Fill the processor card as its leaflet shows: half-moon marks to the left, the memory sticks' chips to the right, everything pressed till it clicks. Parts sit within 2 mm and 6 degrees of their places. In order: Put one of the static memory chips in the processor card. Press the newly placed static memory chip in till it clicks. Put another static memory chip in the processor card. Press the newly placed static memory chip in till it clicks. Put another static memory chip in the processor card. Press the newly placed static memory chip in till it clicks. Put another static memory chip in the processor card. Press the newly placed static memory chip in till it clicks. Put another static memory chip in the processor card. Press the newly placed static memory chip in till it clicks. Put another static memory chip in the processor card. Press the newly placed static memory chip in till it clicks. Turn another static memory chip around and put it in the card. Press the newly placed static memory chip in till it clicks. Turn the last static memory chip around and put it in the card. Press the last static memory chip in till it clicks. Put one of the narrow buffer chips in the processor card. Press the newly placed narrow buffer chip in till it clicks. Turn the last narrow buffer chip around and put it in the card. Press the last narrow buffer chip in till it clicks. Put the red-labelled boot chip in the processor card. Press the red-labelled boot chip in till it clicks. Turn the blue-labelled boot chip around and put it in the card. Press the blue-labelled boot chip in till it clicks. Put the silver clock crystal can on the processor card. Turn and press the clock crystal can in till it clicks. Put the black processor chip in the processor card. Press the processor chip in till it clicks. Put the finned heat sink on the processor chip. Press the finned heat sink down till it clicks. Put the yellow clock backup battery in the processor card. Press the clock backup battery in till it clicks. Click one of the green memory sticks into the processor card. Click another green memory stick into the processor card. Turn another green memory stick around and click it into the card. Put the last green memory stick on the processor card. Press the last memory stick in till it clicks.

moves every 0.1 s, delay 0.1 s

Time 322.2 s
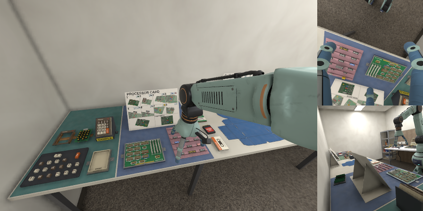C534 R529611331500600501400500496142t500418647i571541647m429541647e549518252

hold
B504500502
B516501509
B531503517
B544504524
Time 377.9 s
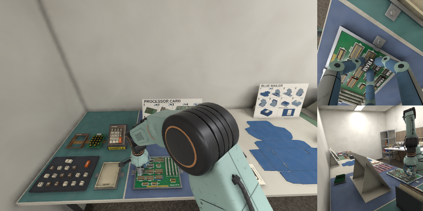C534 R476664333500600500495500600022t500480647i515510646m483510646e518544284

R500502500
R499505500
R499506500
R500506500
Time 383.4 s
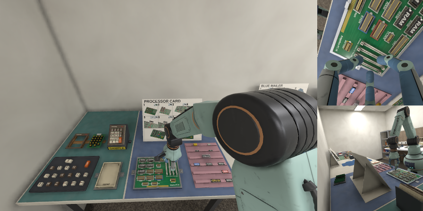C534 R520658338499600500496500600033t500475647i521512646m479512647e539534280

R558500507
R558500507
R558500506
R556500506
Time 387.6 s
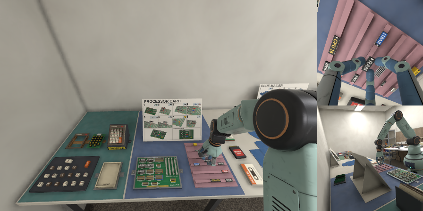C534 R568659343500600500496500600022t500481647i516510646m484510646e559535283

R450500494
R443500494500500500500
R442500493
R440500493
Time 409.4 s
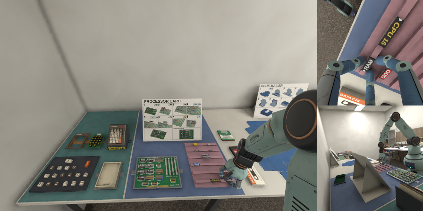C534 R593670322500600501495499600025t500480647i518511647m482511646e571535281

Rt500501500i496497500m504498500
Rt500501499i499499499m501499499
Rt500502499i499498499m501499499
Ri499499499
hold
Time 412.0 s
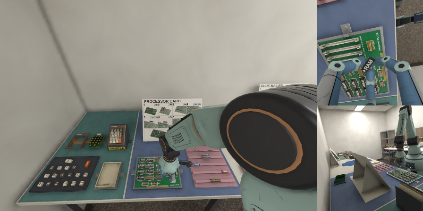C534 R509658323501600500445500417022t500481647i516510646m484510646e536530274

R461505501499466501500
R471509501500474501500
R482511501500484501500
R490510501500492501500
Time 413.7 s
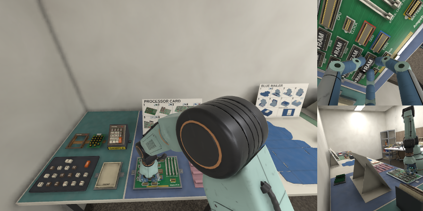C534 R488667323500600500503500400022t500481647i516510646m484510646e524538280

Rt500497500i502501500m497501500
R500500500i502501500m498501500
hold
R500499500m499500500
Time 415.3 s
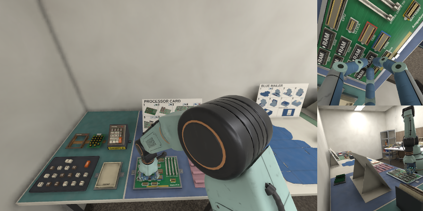C534 R488665324500600500503500400012t500487646i512507647m487508646e524537279

Rt500504500i495497500m504498500
Rt500504500i495497500m504497500
Rt500504500i495497499m504497500
Rt500505500m504497500
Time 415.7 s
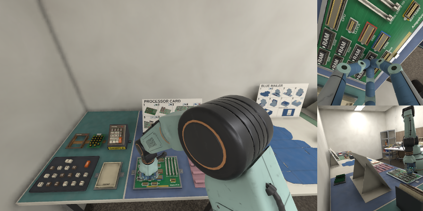C534 R488665324500600500503500400002t500491647i507504647m492505647e524537279

Ri497498499m505497500
R500503500t500504498i494496497m505497497
R500506500t500505497i492495496m506496496
R500507500
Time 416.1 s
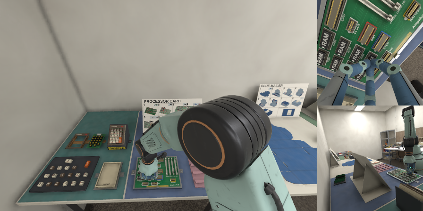C534 R488666324500600500503500400000t500493647i506504648m493504647e524537280

R500508500t500507497i491494495m508496496
R500509500t500511495i486492492m513493492
R500511500t500513493i483490489m516491490
R499513500
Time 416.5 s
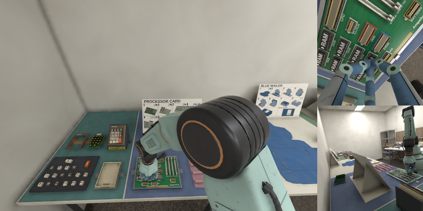C534 R488666324500600500503500400000t500494647i506504647m493504647e524538280

R499513500i484490490
R500513500
hold
hold
R499503500
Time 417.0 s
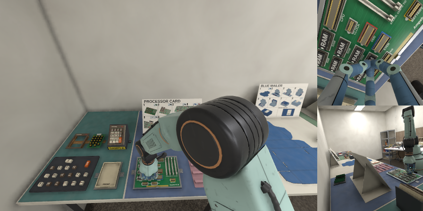C534 R488666324500600500503500400000t500494646i505504647m494504646e524538281

R500494500t500511494m514491491
R502485501500502500500t500505496i491494494m509495494
R505479503500506500500t500494499i503501498m498501498
R511484506500513500500t500487500i511506499m490506500
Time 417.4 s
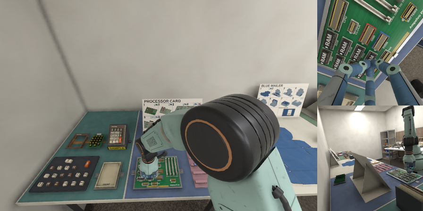C535 R489662324500600500501500400000t500493646i505503647m493503647e525536278

R517491510500521500500i511507500m490507500
R525496514500531500500t500492501i509505501
R532499519500539500500
R538500522500546499500
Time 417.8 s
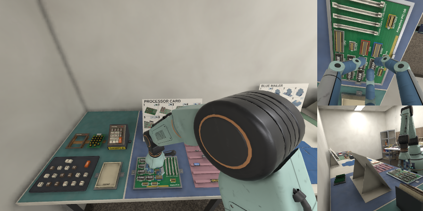C534 R498658329499600500463500407022t500481647i516510646m484510646e530534277

R542500524500551499500
R544500525500553499500
R544501525500553499500
R544501525500554499500
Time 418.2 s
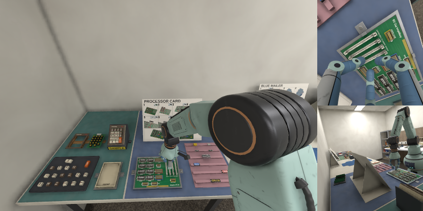C534 R517658340500600500409500459024t500480647i517510647m483510646e537535281

R544500525500554499500
R544500525500554499500
R544500525500554499500
R544501525500554499500
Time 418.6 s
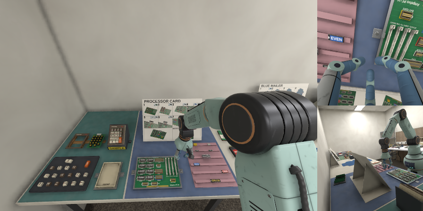C534 R536658351500600500408500539024t500480647i517510647m483510646e545537286

R543501524500553499500
R540500523500549499500
R535500520501543499500
R527504515501533499500
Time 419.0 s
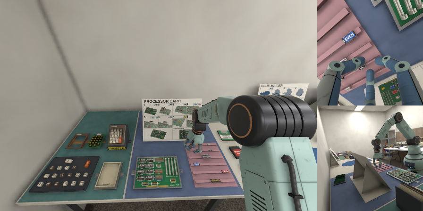C534 R554658361500600500461500592024t500480647i517510647m483510646e552542292

R520507511500525500500
R513509508500516500500
R507510505500509499500
R503508501
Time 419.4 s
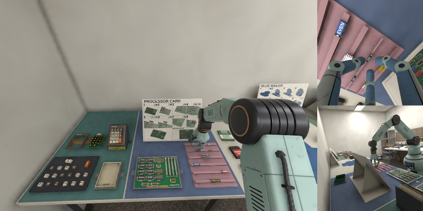C535 R562661365500600500493500600024t500480647i517510647m483510646e557547296

R500505500501501500500
R500503500
hold
hold
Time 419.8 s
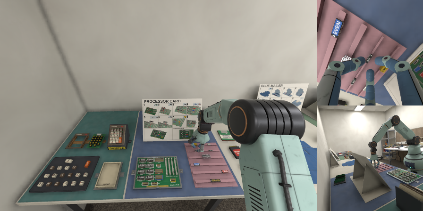C534 R563663366500600500496500600024t500480647i517510647m483510646e557548297

hold
R499505500
R499511500
R500514500
R500513500500501500500
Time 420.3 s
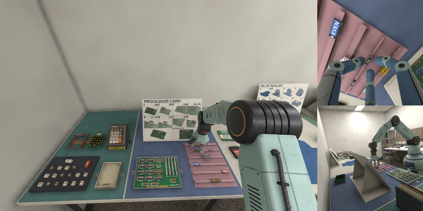C534 R563666366500600500496500600024t500480647i517510647m483510646e557549298

R500510500
R500507500
hold
Rt500505500i496498500m504497500
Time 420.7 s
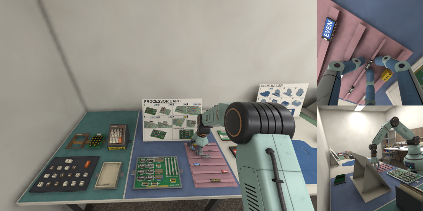C534 R563670366500600500496500600023t500480647i517510646m483510646e557551300

Rm508495500
Rt500505500m503498500
Rt500505500i496498500m504498500
Rt500501500i496497500m503498500
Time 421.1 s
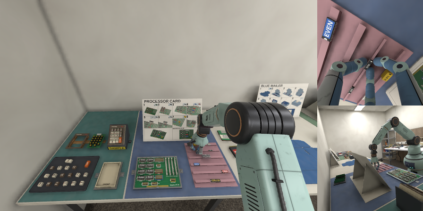C534 R563670366500600500496500600014t500484647i514508647m488507646e557551300

Ri499499500m500499500
Rt500502499i499499499m501499499
hold
hold
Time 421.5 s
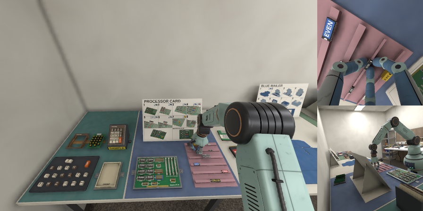C534 R563670366500600500496500600012t500485647i512507647m489507647e557551300

hold
R500498501
R499492501
R497484499
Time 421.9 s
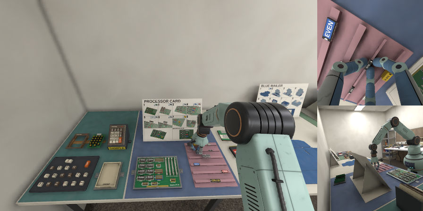C534 R563670366500600500496500600012t500485647i512508646m489507646e557551300

R494479496
R487478491
R479480487499499500500
R468487481
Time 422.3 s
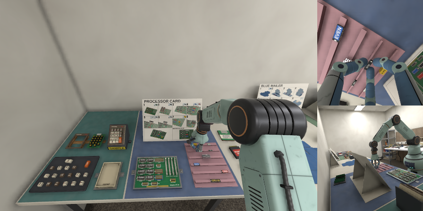C534 R560662364500600501496499600012t500485647i512508646m489507646e555546295

R460495476
R453499472500499500500
R449500469
R446500467
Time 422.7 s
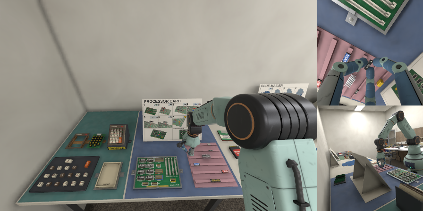C534 R543658354500600500495500600012t500485647i512508646m489507646e548539288

R446500467500499500500
R445500467i500498499m500498499
R445500466499499501500
R445500467499499501500
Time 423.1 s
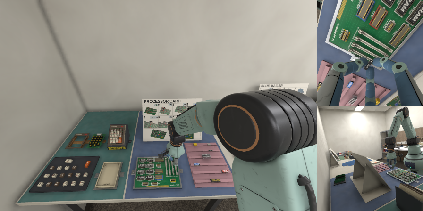C534 R519658340501600501494499600012t500485647i513508646m489507646e539534281

R446500468
R450500470499499500500
R457501474
R466505479
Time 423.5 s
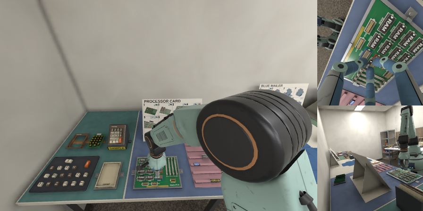C534 R496658325501600500493500600012t500485647i513507646m489507646e530533276

R475509484
R484511490
R491510495
R496508498
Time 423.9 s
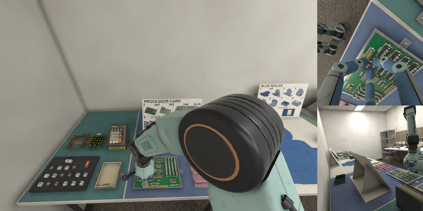C534 R484661318501600500492500600012t500485647i513507646m489507646e523535276

R499505500
R500503500
hold
hold
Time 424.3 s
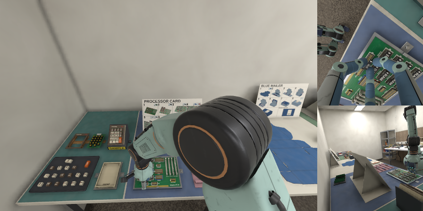C534 R483664318500600500492500600012t500485647i513507646m489507646e522536277

hold
R500502500
R500504500
R500506500501500500500
R500506501
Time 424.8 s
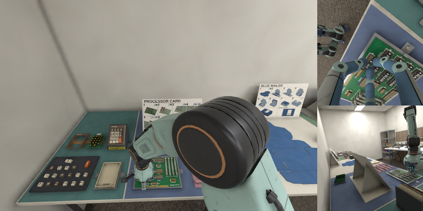C534 R483665318500600500492500600012t500485647i513507646m489507646e522537277

R500504500
R500503500i500499500m500499500
Rt500501500i500499500
Rt500499500i501501500m499501500
